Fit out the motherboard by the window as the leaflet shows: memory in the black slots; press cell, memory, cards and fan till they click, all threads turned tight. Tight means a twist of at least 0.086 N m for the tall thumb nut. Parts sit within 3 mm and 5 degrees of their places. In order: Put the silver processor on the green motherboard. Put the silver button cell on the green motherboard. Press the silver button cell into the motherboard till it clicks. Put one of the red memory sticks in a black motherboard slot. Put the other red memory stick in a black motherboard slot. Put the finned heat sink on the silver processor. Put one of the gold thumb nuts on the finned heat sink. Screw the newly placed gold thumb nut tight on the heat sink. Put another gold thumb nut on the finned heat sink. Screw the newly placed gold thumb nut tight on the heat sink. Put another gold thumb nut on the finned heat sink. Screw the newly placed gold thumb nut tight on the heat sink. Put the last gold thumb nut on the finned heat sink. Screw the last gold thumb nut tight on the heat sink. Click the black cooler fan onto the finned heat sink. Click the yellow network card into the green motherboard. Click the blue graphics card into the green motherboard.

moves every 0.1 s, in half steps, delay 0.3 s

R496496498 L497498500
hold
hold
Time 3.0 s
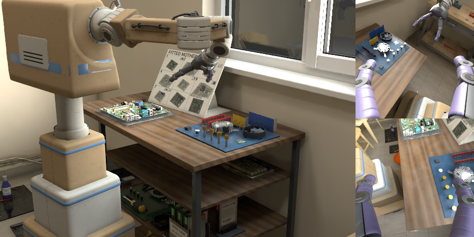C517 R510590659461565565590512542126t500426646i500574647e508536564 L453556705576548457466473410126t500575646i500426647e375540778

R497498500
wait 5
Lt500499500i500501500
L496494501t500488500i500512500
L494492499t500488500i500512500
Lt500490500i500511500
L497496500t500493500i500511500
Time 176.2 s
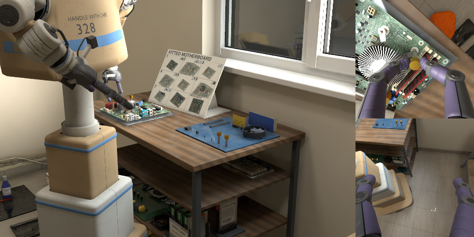C517 R456568518548565559570512430126t500426646i500574647e367516488 L420641781499600500409500541011t500514646i500487646e421568727

L502498501500504500500
hold
L502498501500504500500
L502498501500516500500
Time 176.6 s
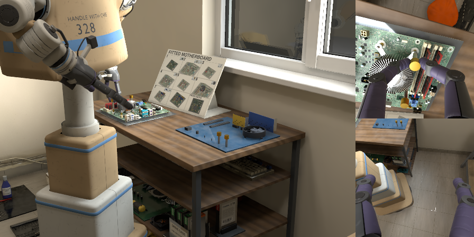C517 R456568518548565559570512430126t500426646i500574647e367516488 L420641781500600500421500562011t500514646i500487646e420566728

L502498501500530500500e499498502
L501498502500538500500
L503498503500538500500
L505498504500524500500
L505498504
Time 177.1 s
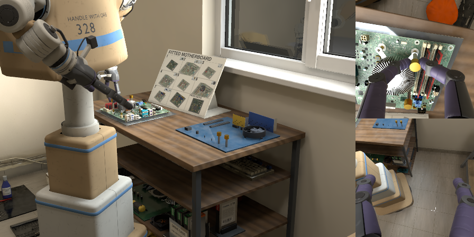C517 R455568518548565559570512430126t500426646i500574647e367516488 L420641781500600500430500572010t500514646i500487646e419566728

hold
L505498504501502498500
hold
hold
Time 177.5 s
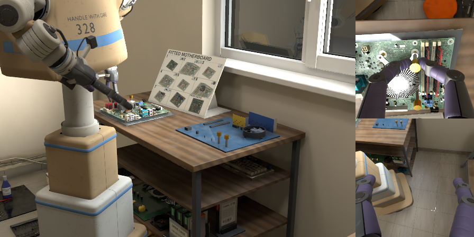C517 R455568518548565559570512430126t500426646i500574647e367516488 L420641781500600499441500581009t500514645i500487646e418565728

Lt500483492i500525487
Lt500494498i500509497
Lt500501500i500499500
Lt500503500i500497500
Lt500504500i500495500
Lt500505500i500494500
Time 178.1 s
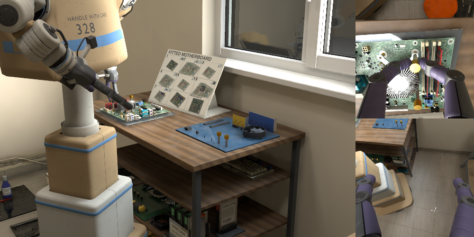C517 R455568518548565559570512430126t500426646i500574647e367516488 L420641781500600499441501581011t500514646i500487646e418565728

L502498501t500505500
Lt500503500
L500498500500496500500
L500498500500472500500
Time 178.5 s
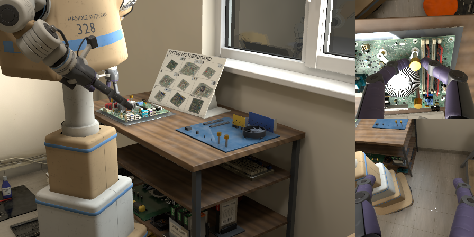C517 R456568519548565559570512430126t500426646i500574647e367516488 L421641781500600500441501581022t500520646i500481646e418565729

L500496500499446502500
L500494500499420502500e521518493
L502494501500406500500
L502496501500398500500
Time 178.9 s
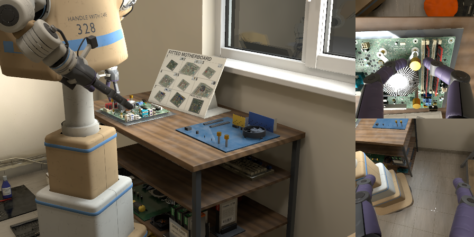C517 R456568518548565559570512430126t500426646i500574647e367516488 L420641781500600500431500572026t500522646i500479646e419566728

L502496501499398502500e530522490
L500496500499398502500
L500494500500396500500
L500494500500394500500
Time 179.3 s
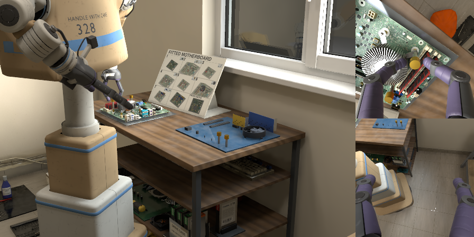C517 R456568518548565559570512430126t500426646i500574647e367516488 L420640781500600500401500512026t500522646i500479646e425570727

L500494500499396502500
L500494500499398502500
L501496502501400502500
L500496500501406502500
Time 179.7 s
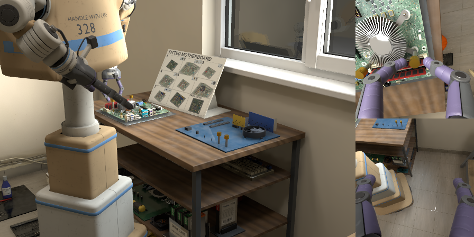C517 R456568518548565559570512430126t500426646i500574647e367516488 L421639781501600499420500440026t500522646i500479646e432574724

L500494500500418500500
L500492500500446500500
L500490500499472502500
L500488500499486502500
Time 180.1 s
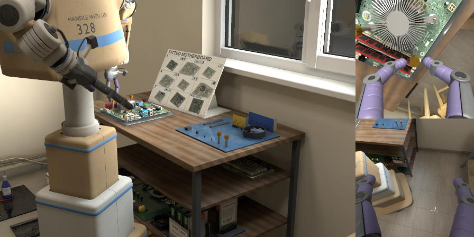C517 R456568518548565559570512430126t500426646i500574647e367516488 L420638781500600500478500402026t500522646i500479646e436577721

L500486500500488500500
L500486500500488500500
L500488500500490500500
L499492502500494500500
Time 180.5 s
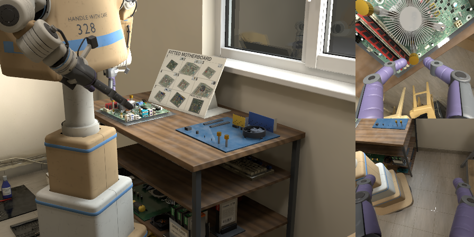C517 R456568518548565559570512430126t500426646i500574647e367516488 L421636781500600499500499400026t500522646i500479646e438578720

hold
hold
hold
L514498496503500503500i500499500
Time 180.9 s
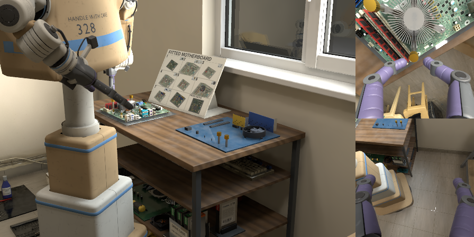C517 R456568518548565559570512430126t500426646i500574647e367516488 L421634781500600500506500400026t500522646i500479646e439578721

L530496488507500506500e524522465
L552496479510500509500e533532443
L568496472511500512500
L586498462513500512500
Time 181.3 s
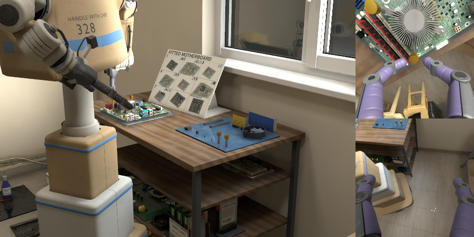C517 R456568519548565559570512430126t500426646i500574647e367516488 L423634780498600502506502400027t500522646i500479646e441580717

L594498454512500508500
L596500448511500505500
L594500446510500503500
L591502443507500498500
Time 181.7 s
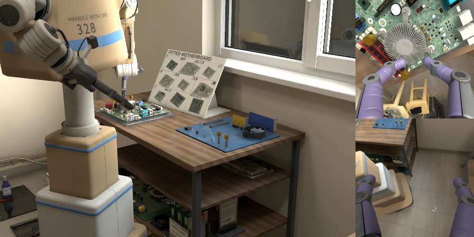C517 R456568518548565559570512430126t500426646i500574647e367516488 L440633773490599511506512401027t500522646i500478646e447586702

L590502440505500495500
L588502438504500495500
L586502437504500495500e496502463
L583504436502500492500
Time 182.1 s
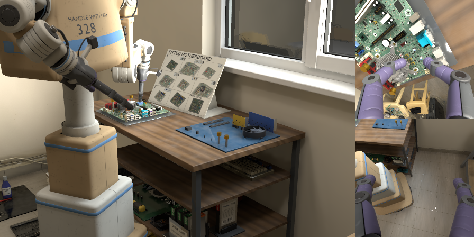C517 R456568518548565559570512430126t500426646i500574647e367516488 L460633760489598518506518402027t500522646i500478646e446588689

L583504434501502490500
L581504434501502490500
L579502433499502489500
L578504429497502489500
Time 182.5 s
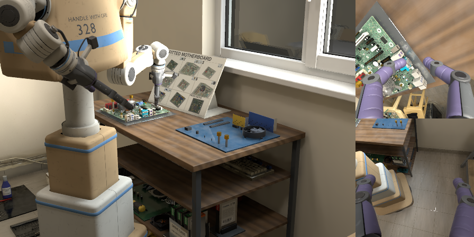C517 R456568518548565559570512430126t500426646i500574647e367516488 L478634746494598520506521402027t500522646i500478646e444588683

L578504431497502489500
L576504428496502491500
L575504426496502493500
L573504427494502492500e527500506
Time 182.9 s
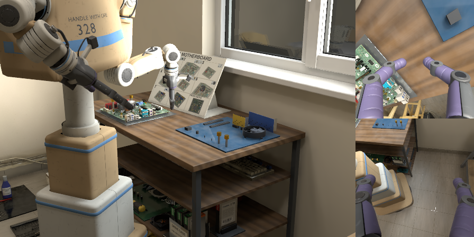C517 R456568518548565559570512430126t500426646i500574647e367516488 L496634731501598521506520402027t500522646i500478646e442588682

L571504425493502494500e536500504
L570504422491502495500
L568504422490502497500
L568504420490502499500
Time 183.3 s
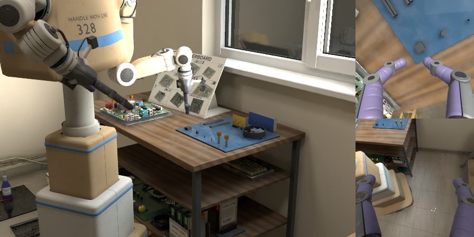C517 R456568518548565559570512430126t500426646i500574647e367515488 L512635714507598518506517402027t500522646i500478646e447588685

L567504417489502501500
L561504417489502503500
L559504417486504504500
L550504425485504508500
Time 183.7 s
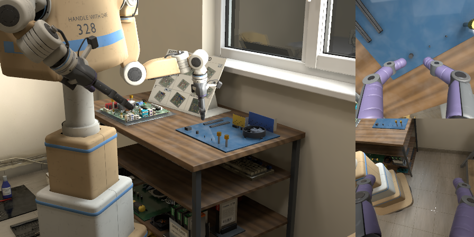C517 R456568518548565559570512430126t500426646i500574647e367515488 L526636696507599512505511401027t500522646i500478646e458588685

L539506434487502509500
L525512455490500506500
L512518479493500502500
L504512493
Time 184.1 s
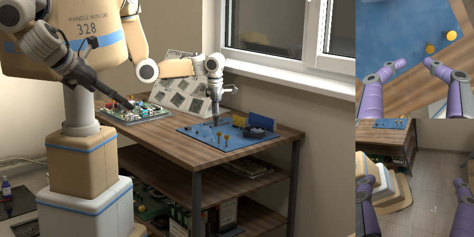C517 R456568518548565559570512430126t500426646i500574647e367515488 L537638679501600503503503400027t500522646i500478646e471585681

hold
hold
hold
hold
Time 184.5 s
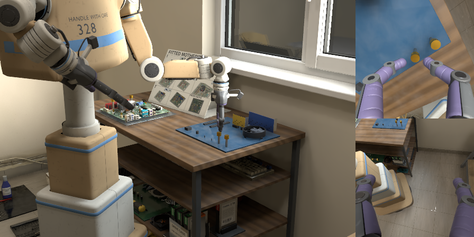C517 R456568518548565559570512430126t500426646i500574647e367515488 L539640676500600500503500400027t500522646i500478646e473584681

hold
L497498503
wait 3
L497510503
L497520503500502500500
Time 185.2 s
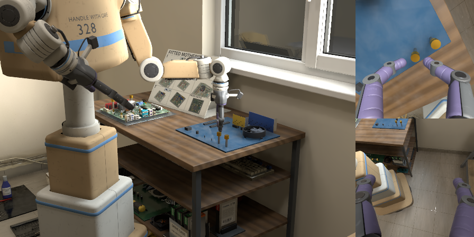C517 R456568518548565559570512430126t500426646i500574647e367515488 L539640676500600500503500400027t500522646i500478646e473584681

L497522503
L499520502
L498518501
L498514501
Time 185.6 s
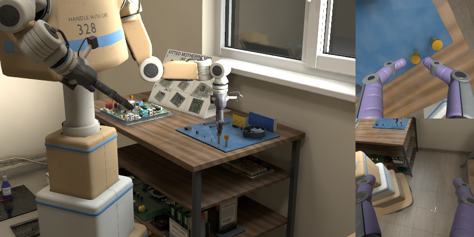C517 R456568518548565559570512430126t500426646i500574647e367515488 L538644676500600500502500400027t500522646i500478646e472584682

L499508504
hold
hold
hold
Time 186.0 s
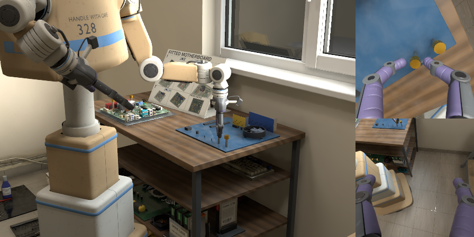C517 R456568518548565559570512430126t500426646i500574647e367515488 L538647676500600500502500400027t500522646i500478646e473584684

Lt500495500i500504500
hold
Lt500495500i500504500
Lt500495500i500504500
Lt500495500i500504500
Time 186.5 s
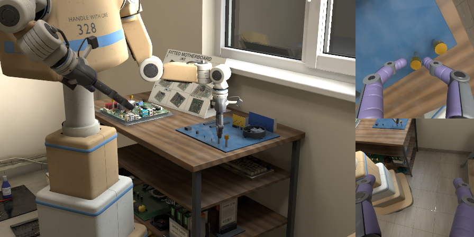C517 R456568518548565559570512430126t500426646i500574647e367515488 L538647676500600500502500400023t500519646i500480646e472584684

Lt500498500i500505500
Lt500495498i500508497
Lt500490495i500516493
Lt500485493i500521490
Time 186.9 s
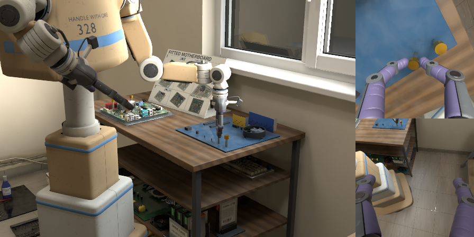C517 R456568518548565559570512430126t500426646i500574647e367515488 L538647676500600500502500400015t500515647i500483647e472584684

hold
Lt500485494i500521491
hold
L499494502
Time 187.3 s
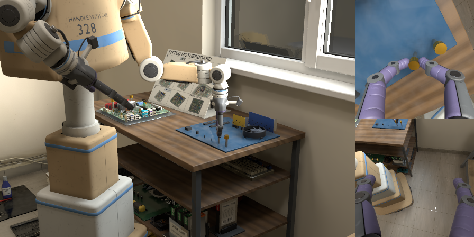C517 R456568518548565559570512430126t500426646i500574647e367515488 L538647676500600500502500400012t500514646i500485646e472584684

L499488502
L499480502
L499478502
L498474501
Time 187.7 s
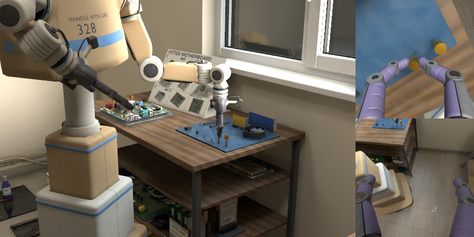C517 R456568518548565559570512430126t500426646i500574647e367515488 L538646676500600500502500400012t500513646i500485646e472584683

L498466499
L499470502
hold
L499494502
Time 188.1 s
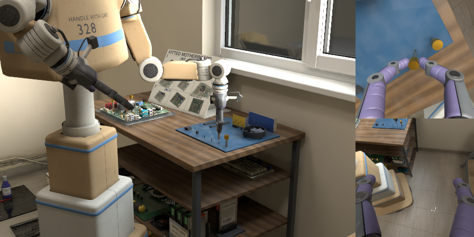C517 R456568518548565559570512430126t500426646i500574647e367515488 L538641676500600500502500400012t500513646i500485646e472584681

hold
hold
L496496505500494500500
L495494511501488498500
L491490516501480496500
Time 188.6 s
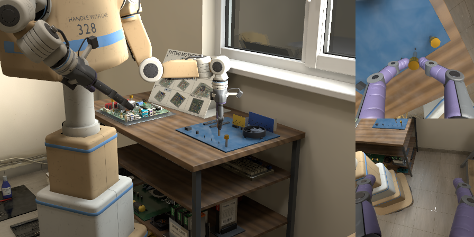C517 R456568518548565559570512430126t500426646i500574647e367515488 L538639676500600500502500400012t500513646i500485646e472584680

L490486520502474494500
L488484528502468492500
L487482532502464492500e480506505
L482484534502462492500e476506506
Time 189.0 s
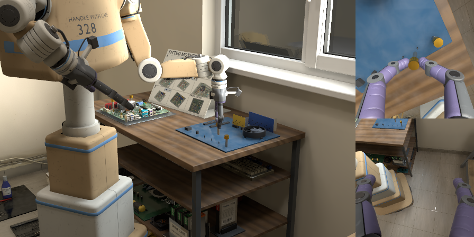C517 R456568518548565559570512430126t500426646i500574647e367515488 L537638678502600501512501401012t500513646i500485646e469585681

L479484536503462490500e473508509
L478484540503462490500e470508512
L478486540500462492500
L476488541500462492500
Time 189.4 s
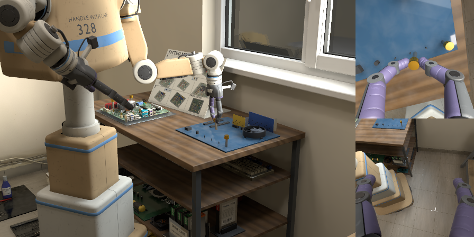C517 R456568518548565559570512430126t500426646i500574647e367515488 L534635685507600504538501407012t500513646i500485646e463587682

L475488543500462492500
L472488546500462492500
L472490548500462492500
L469490551500462492500
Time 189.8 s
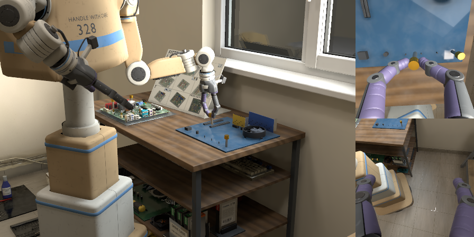C517 R456568518548565559570512430126t500426646i500574647e367515488 L530632693513599507562498422012t500513646i500485646e457588684

L466490553500462492500
L464492552500462492500
L461492556500460492500
L460494559498462491500
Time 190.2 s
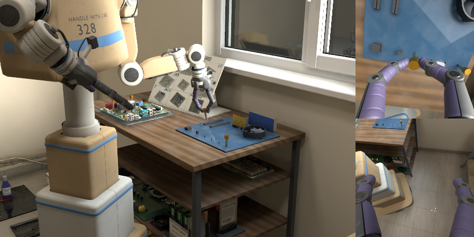C517 R456568518548565559570512430126t500426646i500574647e367515488 L524630703516598511581493442012t500513646i500485646e449588686

L458494561498462493500
L455494562500462494500
L453494564500462494500
L450494567500462494500e489498480
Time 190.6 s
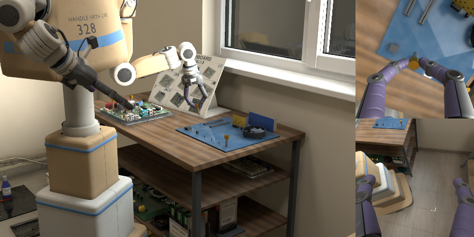C517 R456568518548565559570512430126t500426646i500574647e367516488 L516629714519597514593487467012t500513646i500485646e443588685

L447494568498460493500e500498477
L445494570497460495500
L442494571497462495500
L442494573497462495500
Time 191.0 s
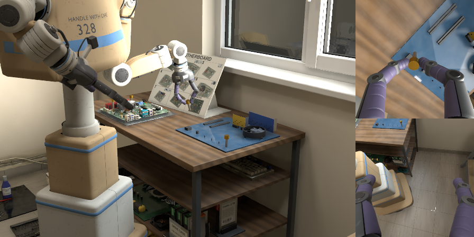C517 R456568518548565559570512430126t500426646i500574647e367515488 L506628728519596518598482494012t500513646i500485646e441588681

L440494572497460497500
L439496574496460499500
L436496573494460498500
L436496571492462498500
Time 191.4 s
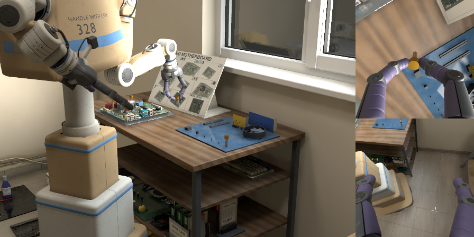C517 R456568518548565559570512430126t500426646i500574647e367516488 L494627742518596521595478522012t500513646i500485646e445588679

L439498568492462500500
L440500566491462502500
L441502562489462501500
L439504560489462501500
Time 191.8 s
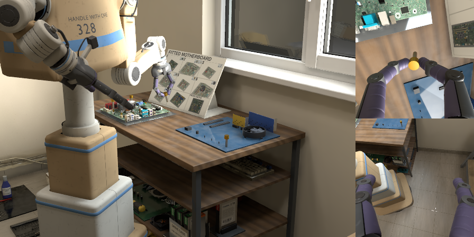C517 R456568518548565559570512430126t500426646i500574647e367516488 L481626757514597520584478549012t500513646i500485646e450588686

L443506555489462503500
L447508549487464503500
L450510544487464503500
L451512540486464504500
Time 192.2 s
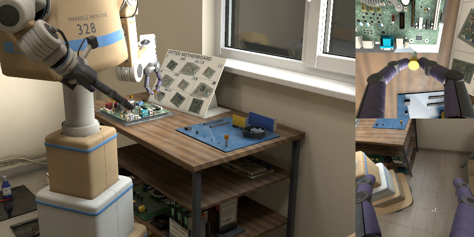C517 R456568518548565559570512430126t500426646i500574647e367516488 L469627769508598515567483572012t500513646i500485646e450587699

L455514535486464504500
L461516528488468505500
L469518522490472506500
L482522514495482505500
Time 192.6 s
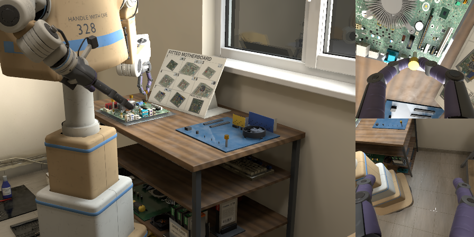C517 R456568518548565559570512430126t500426646i500574647e367516488 L458630778503600506546493589012t500513646i500485646e449583711

L492526508498492501500
L498518501
hold
hold
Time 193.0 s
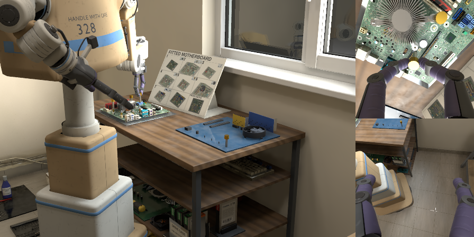C517 R456568518548565559570512430126t500426646i500574647e367516488 L453635782500600500530500595012t500513646i500485646e449581716

hold
hold
hold
hold
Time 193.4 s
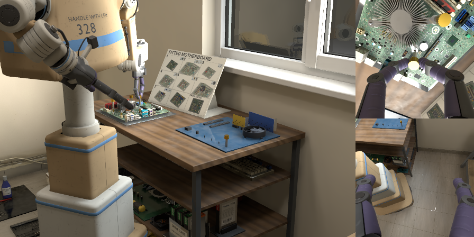C517 R456568518548565559570512430126t500426646i500574647e367516488 L453637782500600500530500595012t500513646i500485646e449581716

L498506501500498500500
L498510501
L498510501
L498508499
L498508499
L498508499
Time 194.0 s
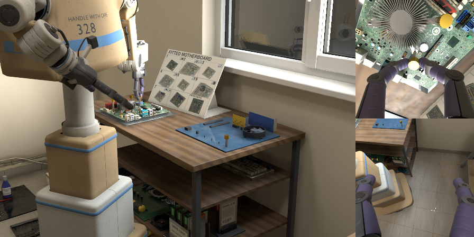C517 R456568518548565559570512430126t500426646i500574647e367516488 L452638782500600500529500596012t500513646i500485646e449581716

L499504502
hold
hold
L501500498500530500500
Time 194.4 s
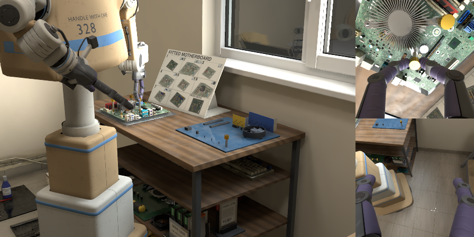C517 R456568518548565559570512430126t500426646i500574647e367516488 L452640782500600500529500596012t500514646i500486646e450581716

L499500498500562500500
L498500499500590500500
L498500499500604500500
L499500498500612500500
L498500499500614500500
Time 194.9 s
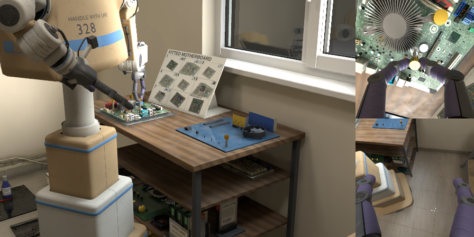C517 R456568519548565559570512430126t500426646i500574647e367516488 L452640782500600500556500583012t500514646i500486646e450581715

L498500499500616500500
L498500499498616499500
L496500499498616499500
L496500499500614500500e497494512
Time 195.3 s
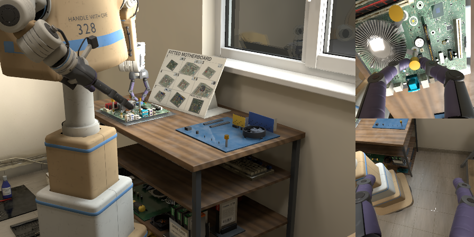C517 R456568518548565559570512430126t500426646i500574647e367516488 L452640782500600500598500518012t500514646i500486646e449582715

L496500499500614500500
L496500501498616499500
L496500501498614499500
L496500501498616499500
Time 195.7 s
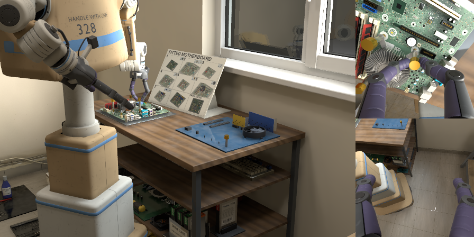C517 R456568518548565559570512430126t500426646i500574647e367516488 L453640782499600501579501439012t500514646i500486646e449581717

L496500501498614499500t500484492i500519491
L498500501498616499500
L497500503500614500500e481482530
L497500503500616500500e480482528
